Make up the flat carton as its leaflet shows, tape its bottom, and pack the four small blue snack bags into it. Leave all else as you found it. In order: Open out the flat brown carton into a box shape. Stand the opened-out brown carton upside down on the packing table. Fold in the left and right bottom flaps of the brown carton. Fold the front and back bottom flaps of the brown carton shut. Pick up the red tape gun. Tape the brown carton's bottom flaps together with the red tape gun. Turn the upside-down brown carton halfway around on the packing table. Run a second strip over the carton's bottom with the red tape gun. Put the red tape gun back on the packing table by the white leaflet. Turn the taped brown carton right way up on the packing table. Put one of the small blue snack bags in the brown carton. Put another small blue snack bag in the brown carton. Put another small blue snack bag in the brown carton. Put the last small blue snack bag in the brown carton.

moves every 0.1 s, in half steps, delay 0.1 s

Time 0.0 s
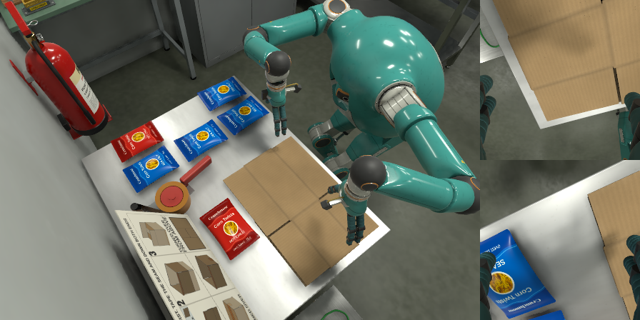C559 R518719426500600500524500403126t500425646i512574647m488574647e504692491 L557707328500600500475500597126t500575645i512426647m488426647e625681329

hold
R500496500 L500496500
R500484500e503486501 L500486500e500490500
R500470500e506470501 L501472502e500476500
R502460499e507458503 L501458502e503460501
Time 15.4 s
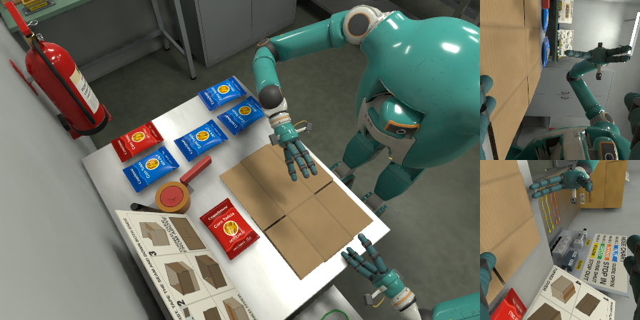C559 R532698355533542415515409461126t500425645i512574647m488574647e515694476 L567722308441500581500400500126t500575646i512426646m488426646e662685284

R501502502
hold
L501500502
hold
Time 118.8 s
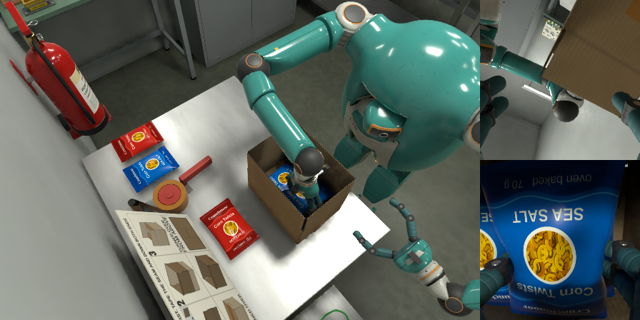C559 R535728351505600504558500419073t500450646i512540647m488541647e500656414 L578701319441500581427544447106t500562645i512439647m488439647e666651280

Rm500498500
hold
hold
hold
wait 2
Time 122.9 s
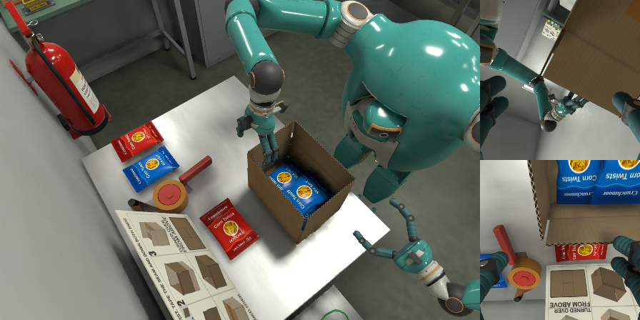C559 R493680370485598488559499419104t500439646i512560646m488560646e493631451 L578701319441500581427544447106t500562645i512439647m488439647e667651280

R381506552488500518500
R382510550489500517500
R388522548489500517500e504516560
R393536545488500515500e506518556
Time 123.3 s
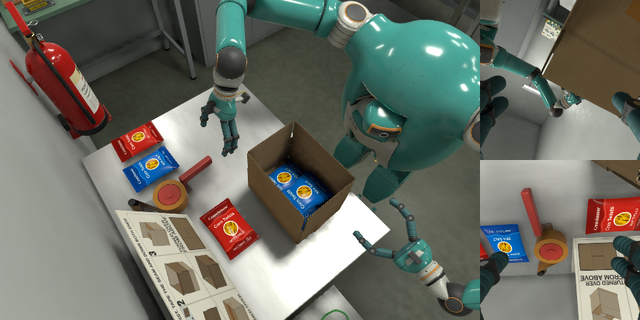C559 R467683381473594480559500419104t500439646i512560646m488560646e493634466 L578701319441500581427544447106t500562645i512439647m488439647e667651280

R397548544488500515500
R401554542488500515500
R405562541490500514500
R413562539492500513500
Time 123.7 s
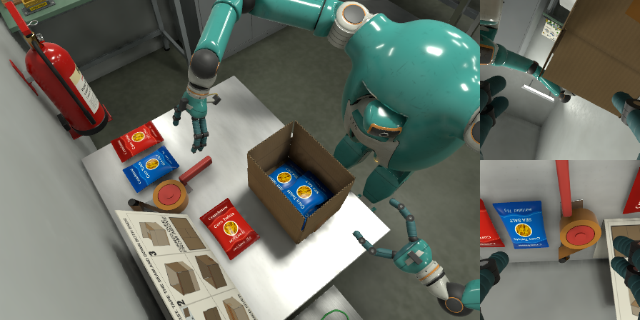C559 R444695391463589473559499419104t500439646i512560646m488560646e494641475 L578701319441500581427544447106t500562645i512439647m488439647e666651280

R426570533493500512500
R437578525492500510500
R445582522492500510500e498534504
R449576522494500509500
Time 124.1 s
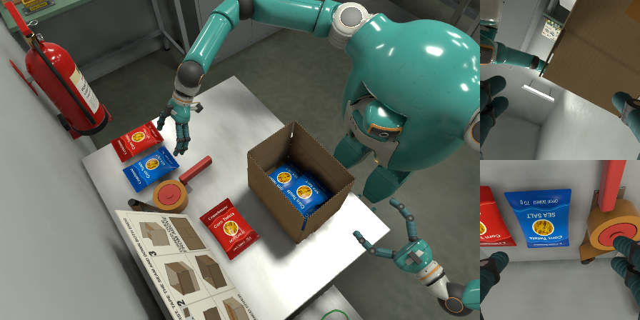C559 R429711397457584468559500419104t500439646i512560646m488560646e494649477 L578701319441500581427544447106t500562645i512439647m488439647e666651280

R468546514
hold
hold
hold
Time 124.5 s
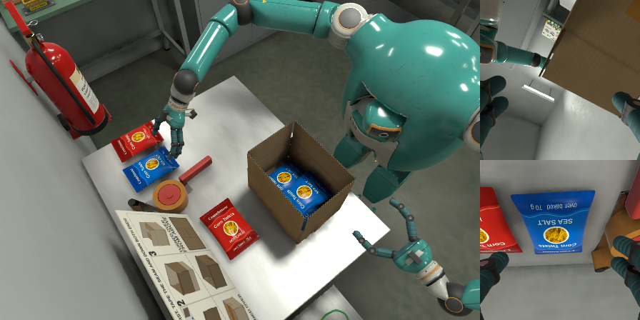C559 R425716399455583467559500419104t500439646i512560646m488560646e494652477 L578701319441500581427543447106t500562645i512439647m488439647e666651280

R481526489t500496500i500504500m500504500
R458552477t500490500i500510500m500509500
R451564473t500491500i500509500
R452558474t500495500m500505500
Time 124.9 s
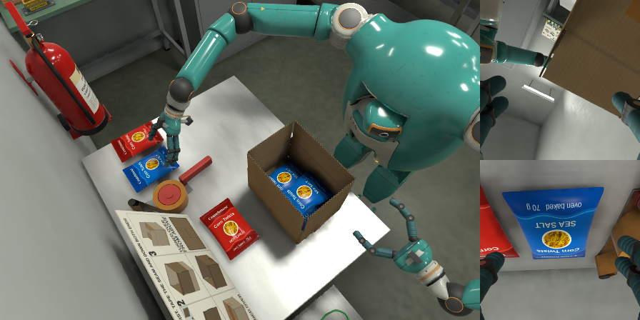C559 R418725395455583467559500419121t500430646i512569646m488568646e492658468 L577701319441500581427544447106t500562645i512439647m488439647e666651280

R458554477
R465550480
R471546481
R476540482
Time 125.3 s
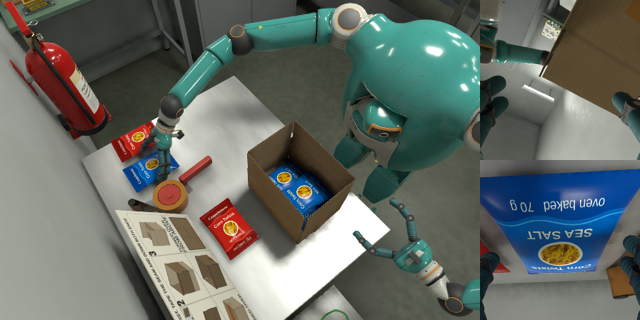C559 R410737390455583467559500419124t500429646i512570646m488570646e491668455 L578701319441500581427544447106t500562645i512439647m488439647e666651280

R486524490
hold
hold
R500502500500502500500
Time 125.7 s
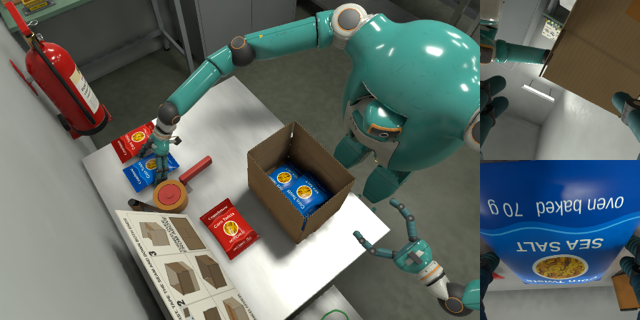C559 R408739389455583467559500419124t500429646i512571646m488570646e492671451 L578701319441500581427543447106t500562645i512439647m488439647e666651280

hold
Ri500498501
Rt500505500i500494501m500495500
R498500501501500502500t500513500i500487500m500487500
Rm500488500
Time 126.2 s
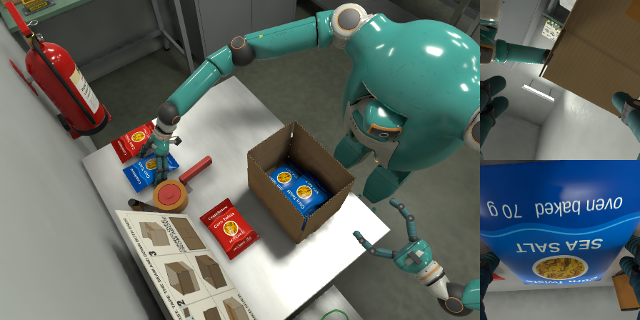C559 R408739389455583467559499419119t500432646i512569646m488566647e492671451 L578701319441500581427544447106t500562645i512439647m488439647e666651280

R498502501t500508500i500487501m500488500
Rt500505500i500486501m500488500
Rt500505500i500486501m500489500
Rt500506500i500487501m500495500
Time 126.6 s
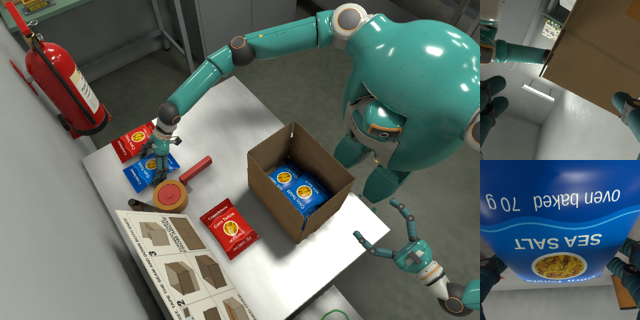C559 R408739389455583466559499419095t500443646i512557646m488552646e492670451 L578701319441500581427544447106t500562645i512439647m488439647e666651280

Rt500507499i500494500m500496500
R498504504t500508499i500494500
Rt500502500
Rt500502500i500493500
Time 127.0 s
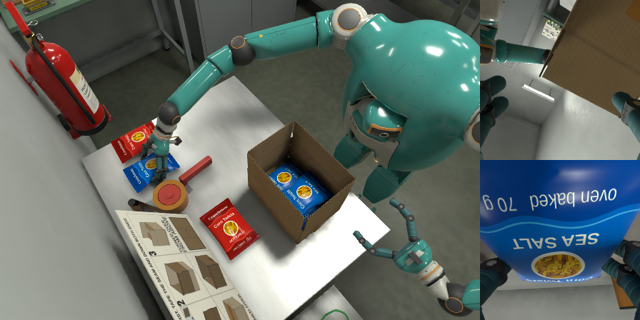C559 R408739389455583466559499419084t500449645i512553646m488549646e492670452 L578701319441500581427544447106t500562645i512439647m488439647e666651280

Rt500503500
Rt500502500i500498501m500499500
Rt500503500i500495501m500496500
R499498503
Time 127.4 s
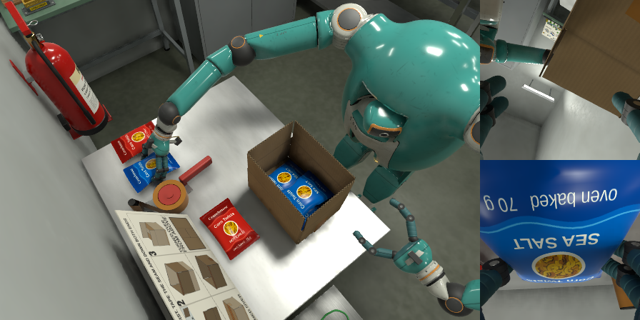C559 R408739389455583466559499419083t500450645i512552646m488548646e492670452 L578701319441500581427544447106t500562645i512439647m488439647e666651280

R498472501t500503501
R498438501
R509414496502500499500t500503500i500496500m500497500e491444523
R524410496504500495500t500503500e494438523
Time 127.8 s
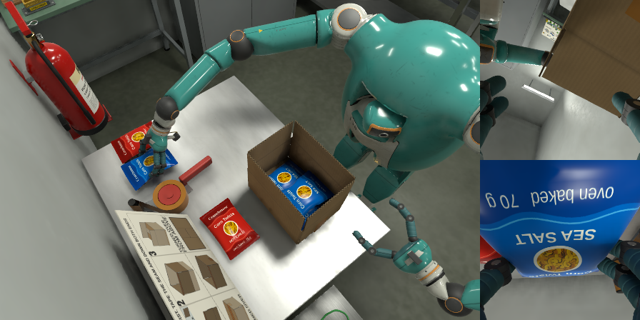C559 R409728389455583467559500419079t500451646i512548646m488546646e491663455 L577701319441500581427544447106t500562645i512439647m488439647e666651280

R541404492506500491500m500497500e496436522
R554396488508500487500t500503500i500497500m500497500
R563398487510500486500i500497500m500497500
R565396486510500486500t500503500
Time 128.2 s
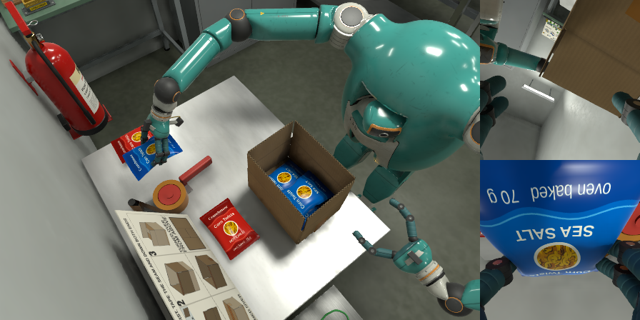C559 R420706387461588472558500419076t500452646i512546646m488544646e490650460 L577701319441500581427544447106t500562645i512439647m488439647e666651280

R572404486512500485500
R582416482511500483500t500502500
R597430479511500483500e507454496
R610444477512498482500t500501500e507456493
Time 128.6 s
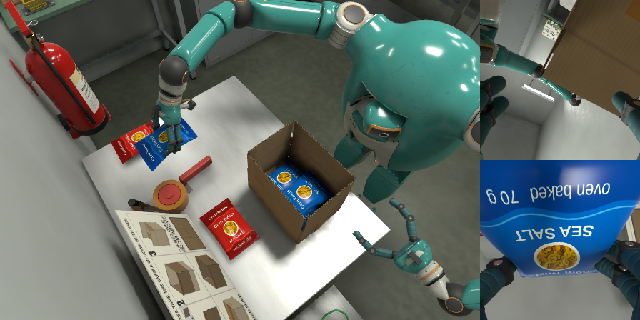C559 R438688383471593479558500419075t500452646i512546646m488543646e492639460 L577701319441500581427544447106t500562645i512439647m488439647e666651280

R616450476512498482500m500499500e506460484
R618452475512500482500i500499500
R619454474512500482500
R619460474512500482500
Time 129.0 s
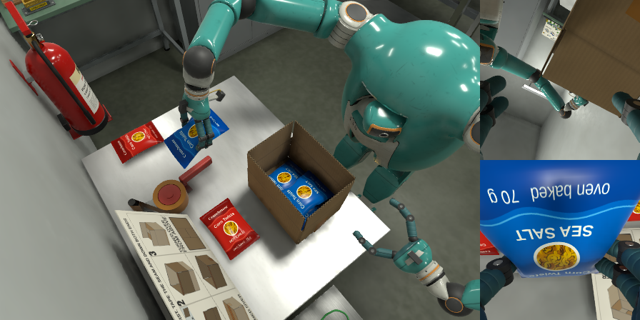C559 R464678378483598488559500419075t500452646i512546646m488544646e493631457 L578701319441500581427544447106t500562645i512439647m488439647e666651280

R621468473512500482500
R624476473512500482500
R624484473512500482500e508480454
R619492474511500483500e509482456
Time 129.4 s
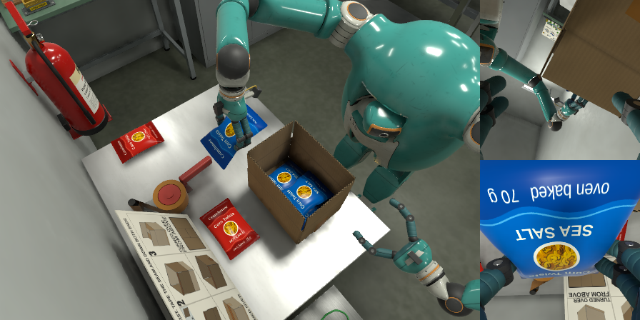C559 R491672373494600496558500419075t500452646i512546646m488544646e494627448 L577701319441500581427544447106t500562645i512439647m488439647e666651280

R613508478510500486500e507492457
R608520479507500488500e506500458
R605528478505500489500e506504455
R599532480505498489500e505510453
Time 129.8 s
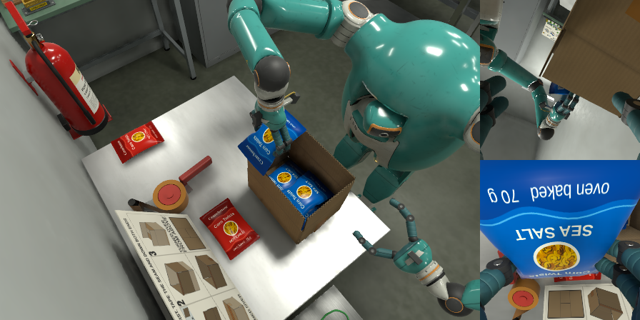C559 R515675368503600502558500419075t500452646i512546646m488544646e496626439 L577701319441500581427544447106t500562645i512439647m488439647e666651280

R563554487e499522469
R526582495502500496500e491538487
R504596499e489546495
R499600498e488550496
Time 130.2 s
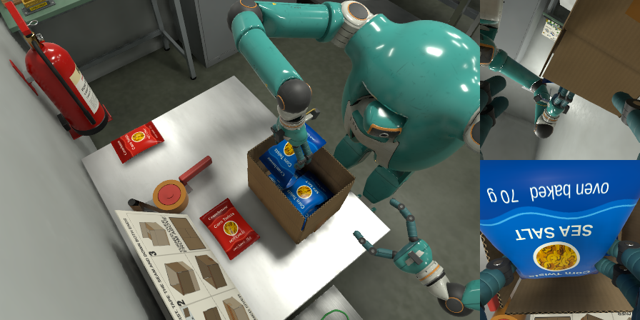C559 R523691367506600505558500419075t500452646i512546646m488544646e495633434 L577701319441500581427543447106t500562645i512439647m488439647e666651280

R499598498e491550497
R500596500e492552496
R500584500e495544496
R499580503501500497500e497544495
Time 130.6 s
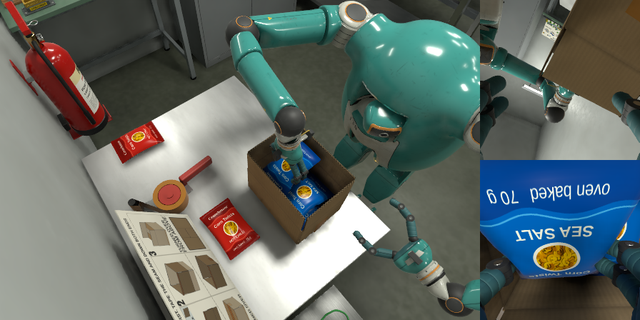C559 R523712367506600505559500419075t500452646i512546646m488544646e493644432 L578701319441500581427544447106t500562645i512439647m488439647e666651280

R500562500499500498500
R500548500498500501500
R500530500499500503500
hold
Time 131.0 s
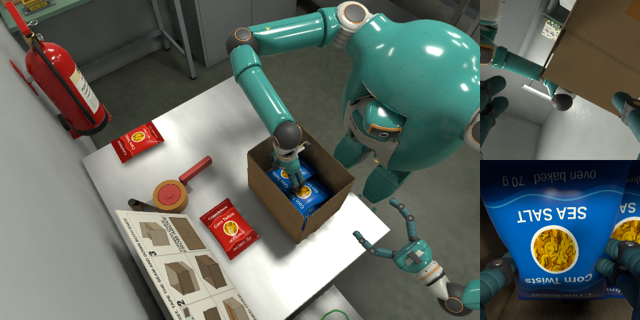C559 R523723367506600504559500419075t500452646i512546646m488543646e493650432 L578701319441500581427544447106t500562645i512439647m488439647e666651280

hold
hold
hold
hold
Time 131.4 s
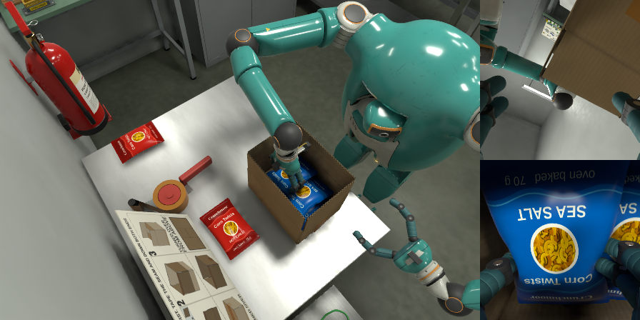C559 R523723367506600504559500419075t500452646i512546646m488543646e493650432 L578701319441500581427544447106t500562645i512439647m488439647e666651280

hold
hold
hold
hold
hold
